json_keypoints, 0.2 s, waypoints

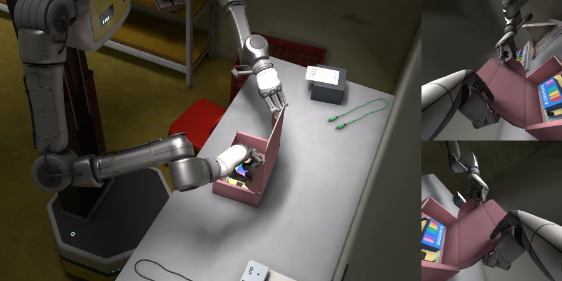R 635 -195 1024, 57 32 -75, 30 77 56, 24, tips 14 23 134, 16 78 136, 7 47 80, -11 44 71. L 641 28 1024, 57 -33 -75, -28 78 -56, 15, tips 15 -28 134, 17 -71 134, 7 -47 76, -11 -44 68. Base. Camera 810 -1095 2152, -21 63 -74, 93 35 3
{"right": {"points": [566.4, -233.4, 1114.1, 628.9, -211.8, 1011.6, 641.9, -178.1, 1035.8], "thumb": [14.0, 22.7, 134.3], "index": [16.3, 77.9, 136.0], "middle": [6.8, 47.0, 80.0], "ring": [-11.0, 43.5, 71.0]}, "left": {"points": [572.9, 67.9, 1114.0, 636.2, 41.8, 1013.8, 646.1, 14.3, 1033.4], "thumb": [14.9, -27.8, 133.5], "index": [17.2, -71.3, 134.1], "middle": [6.8, -47.0, 76.2], "ring": [-10.6, -43.6, 68.3]}, "base": [0.0, 0.0, 0.000]}

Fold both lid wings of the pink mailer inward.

{"right": {"points": [548.5, -215.7, 1105.4, 619.2, -200.7, 1007.2, 638.6, -173.3, 1035.0], "thumb": [14.1, 22.8, 134.5], "index": [15.6, 79.8, 134.9], "middle": [6.6, 47.4, 80.1], "ring": [-10.5, 43.5, 71.1]}, "left": {"points": [555.3, 49.9, 1105.3, 624.5, 34.0, 1005.8, 644.5, 4.0, 1035.4], "thumb": [13.7, -20.5, 134.3], "index": [15.7, -81.1, 135.6], "middle": [6.8, -47.0, 77.2], "ring": [-10.6, -43.7, 71.8]}, "base": [0.0, 0.7, -0.001]}
